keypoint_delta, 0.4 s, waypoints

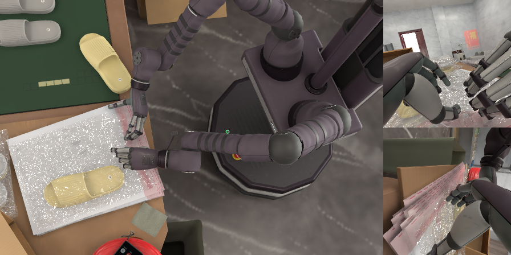R -52 1753 616, -67 64 -38, 55 9 -83, 112, tips 15 -21 139, 21 105 141, 4 106 141, -13 106 136, -28 108 120. L -47 1740 510, -67 67 32, 74 62 25, 25, tips 14 -13 139, 15 -71 140, 7 -35 80, -9 -32 70, -22 -32 62. Camera 2547, 11 94 32, 99 -11 0

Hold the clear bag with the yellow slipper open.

R501503499496499506501504500t500500500i504502499m500500500r500500500l500500500 L492501497503503500496497498t500500500i499501500m500500500r500500500l500500500
